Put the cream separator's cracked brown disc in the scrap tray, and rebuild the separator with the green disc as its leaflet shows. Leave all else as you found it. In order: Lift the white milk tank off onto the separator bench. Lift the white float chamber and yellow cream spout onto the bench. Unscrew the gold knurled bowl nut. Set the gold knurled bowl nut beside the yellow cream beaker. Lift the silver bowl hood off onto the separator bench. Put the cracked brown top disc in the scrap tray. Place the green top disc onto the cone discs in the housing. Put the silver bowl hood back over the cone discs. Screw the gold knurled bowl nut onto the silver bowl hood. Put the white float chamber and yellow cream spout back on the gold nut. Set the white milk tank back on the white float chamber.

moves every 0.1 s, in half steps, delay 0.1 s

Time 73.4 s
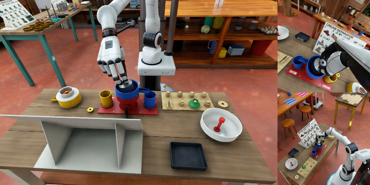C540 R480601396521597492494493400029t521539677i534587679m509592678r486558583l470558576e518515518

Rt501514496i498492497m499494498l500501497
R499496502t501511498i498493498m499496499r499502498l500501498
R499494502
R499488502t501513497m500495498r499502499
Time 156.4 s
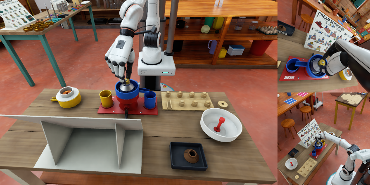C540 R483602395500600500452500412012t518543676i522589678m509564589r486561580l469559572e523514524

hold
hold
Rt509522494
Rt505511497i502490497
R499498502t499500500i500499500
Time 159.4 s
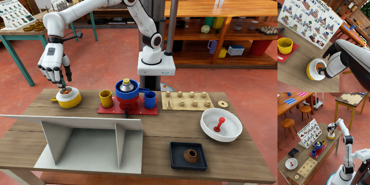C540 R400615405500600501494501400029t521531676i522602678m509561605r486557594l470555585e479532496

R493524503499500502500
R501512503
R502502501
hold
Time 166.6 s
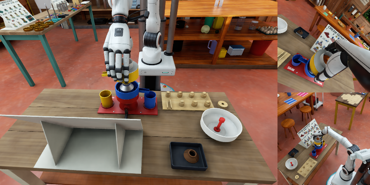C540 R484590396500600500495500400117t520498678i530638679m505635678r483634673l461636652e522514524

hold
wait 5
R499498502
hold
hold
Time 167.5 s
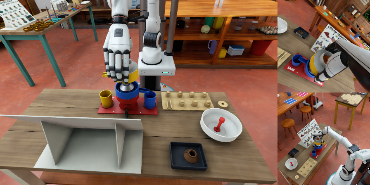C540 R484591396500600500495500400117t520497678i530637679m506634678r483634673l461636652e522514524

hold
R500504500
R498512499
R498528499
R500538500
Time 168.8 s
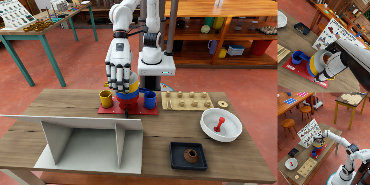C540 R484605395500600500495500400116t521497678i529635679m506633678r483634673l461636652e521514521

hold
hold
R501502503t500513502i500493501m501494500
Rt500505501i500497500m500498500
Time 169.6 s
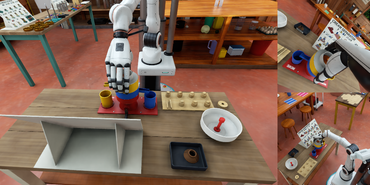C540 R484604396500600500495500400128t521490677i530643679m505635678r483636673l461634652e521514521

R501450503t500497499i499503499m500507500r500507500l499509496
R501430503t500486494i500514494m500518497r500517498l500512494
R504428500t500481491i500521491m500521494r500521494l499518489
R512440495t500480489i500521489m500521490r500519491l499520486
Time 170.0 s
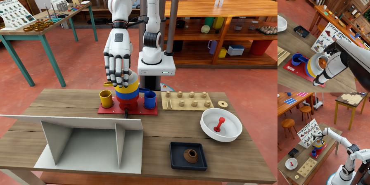C540 R484591396500600500495500400137t521479672i529649677m505652675r482653670l461647646e522514524

R530464488t500481490i500521487m500518488r500516489l499521484
R551488481t499485487i500518485m500516487r500516487
R572512473t501492493i501511489r500510492l499509492
R584524468t500497497r500506495l498506494
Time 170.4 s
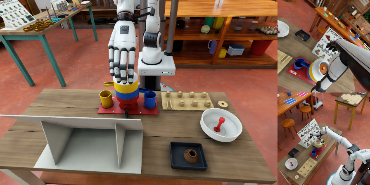C540 R494588391500600500495500400137t516460660i530673660m505673660r482673656l460666631e522514523

R592530466
R592530466l499505495
R593530465
R593530465
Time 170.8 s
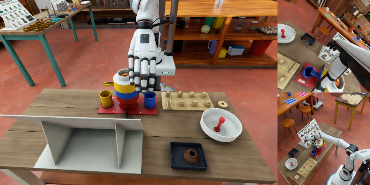C540 R515595383500600501495501400137t521458659i530674658m505675659r482675655l459670627e523515519

R595530466498500499500
R595530466
R593528465
R592528466
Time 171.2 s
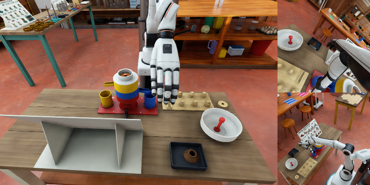C540 R536601375499600501494501400137t521458659i530674658m505675659r482675655l459671626e525516510

R592528466
R593530465
R593530465
R592528466498500499500
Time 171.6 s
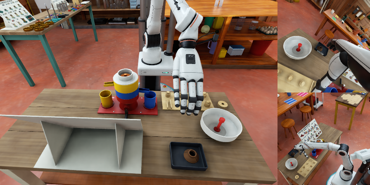C540 R557608367500600501495501400137t521458659i530674658m505675659r482675655l459671626e531519498

R590528465
R590528465
R585526467
R576522470
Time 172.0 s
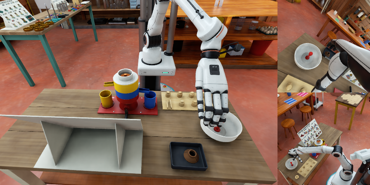C540 R577615359499600501494501400137t521458659i530674658m505675659r482675655l459671626e539525487

R563518477
R548514482
R532508489
R517504494
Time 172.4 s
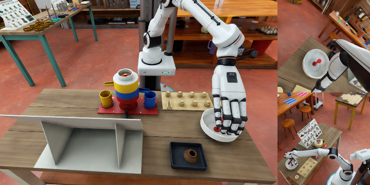C540 R589619355499600501495501400137t521458659i530674658m505675659r482675655l459671626e545530481

R505498499
R500498500
hold
hold
hold
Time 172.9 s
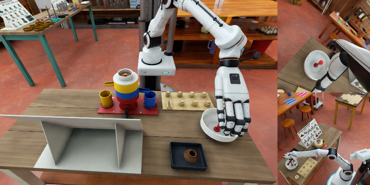C540 R590619354500600500495500400137t521458659i530674658m505675659r482675655l459671626e545531480

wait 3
R496496502
hold
hold
R499498502
hold
R499502502
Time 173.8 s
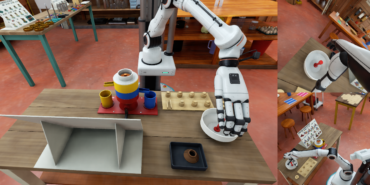C540 R589619354500600500495500400137t521458659i530674658m505675659r482675655l459671626e545531480

R499510502
R499522502
R499536502
R499542502
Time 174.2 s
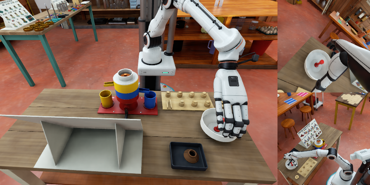C540 R589624354500600500495500400137t521458659i530674658m505675659r482675655l459671626e545532479

R499540502
R499528502
R497518501
R497508501
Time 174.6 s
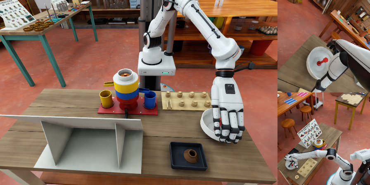C540 R590631354500600500495500400137t521458659i530674658m505675659r482675655l459671626e546533477

hold
hold
hold
Rt500506504i500495505m500495505r500495505l501494506
Rt500512507i500489509m500489509r500489509l501488511
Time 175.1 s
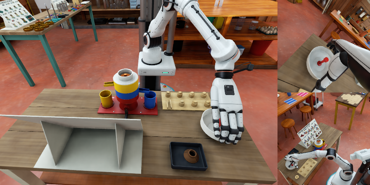C540 R589632354500600500495500400137t521459660i530673659m505674660r482674656l459670628e546533477

Rt500512507i500488510m500488510r500488510l501488511
Rt500508505i500487509m500488509r500488509l501489509
Ri500488508m500488508r500488508l501489508
Rt500502501i500501498m500488507r500488507l500489508
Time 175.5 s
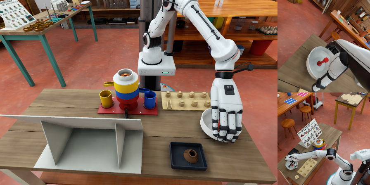C540 R589632354500600500495500400137t521472668i530658671m505658673r483658668l460654641e546533477

Rt500504502i500506496m500488505r500487504l500491506
Rt500508504m500494501r500489502
Rt500507505i500502500m500501500r500502500l500499501
Rt500503500i499496502m500499500l500504497
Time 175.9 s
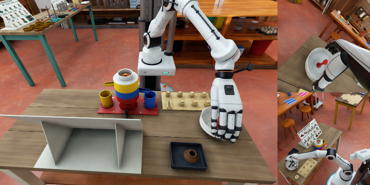C540 R589632354500600500495500400137t521475671i530664668m505651677r482646672l460645647e546533477

Rt500510501i499492503m500495501
Rt500514502i499490503m500491501r500500499
hold
Rt499510503i500494503m501486503r500498501l499503498
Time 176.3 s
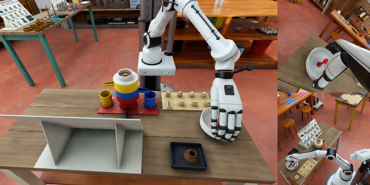C540 R589632354500600500495500400137t523482672i529656671m505654676r482651671l461645647e546533477

Rt498509502i500494503m501484503r500499500
Ri500493503
Rt497509501r500498501l499504498
R499494502r500500501
R498486503
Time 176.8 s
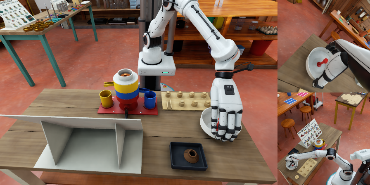C540 R589632354500600500495500400137t522482672i530656671m505654677r482651672l461645647e546533477

R493470503t497508501r500497501
R487450506
R470438512
R447434522
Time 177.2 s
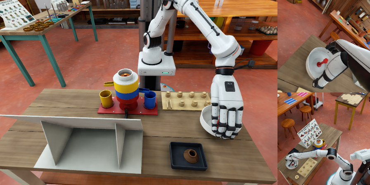C540 R588624355500600500495500400137t522482672i530656671m505654677r482650673l461647646e544530481

R429438530t496508501r501498501
R421440532
R418440533
R417442534
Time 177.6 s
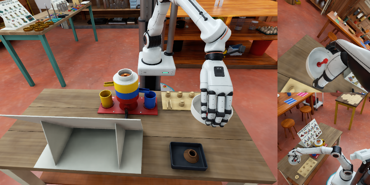C540 R572611361500600499495499400137t521482672i530655672m505654677r482650673l461647646e535522492

R415440533
R417442534
R417440534
R417438534
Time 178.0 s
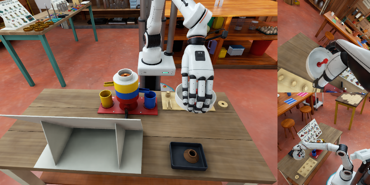C540 R554599368500600499495499400137t521482672i530655672m505654677r482650673l461647646e528517504

R418440533t496507501m501484503r501497500
R418442533
R417442534
R417440534m501484502r500499500
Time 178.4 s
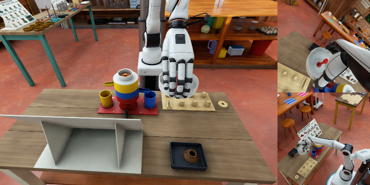C540 R536587375500600499495499400137t521481672i530655672m506653678r483649673l461647646e524515514

R414444535
R411454536
R409466536
R404478536t498507501
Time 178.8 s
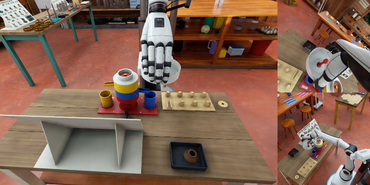C540 R518576383500600499495499400137t520481672i530655672m506653678r482649672l461647646e523514521

R406488537502500501500
R409496536
R420498534
R430498528
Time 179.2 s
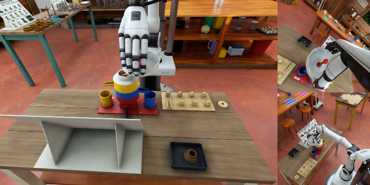C540 R497574391500600500495500400137t520481672i530654672m506653678r482649672l461647646e523514524

R443498522
R454500519t499508501i499495501
R466500515
R480498509500500500500
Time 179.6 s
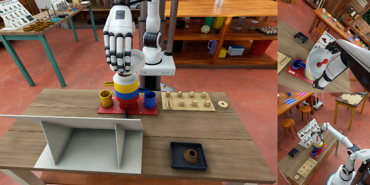C540 R485574395500600500495500400137t521481672i530654672m506653678r482649672l461647646e522514524

R490498506
hold
hold
R500498500
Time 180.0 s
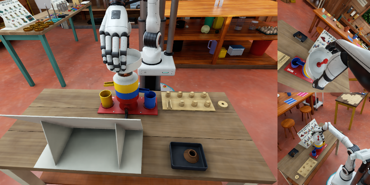C540 R483574396500600500495500400137t521481672i530654672m506653678r482649672l461647646e522514524

hold
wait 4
R502498501
hold
R501498503
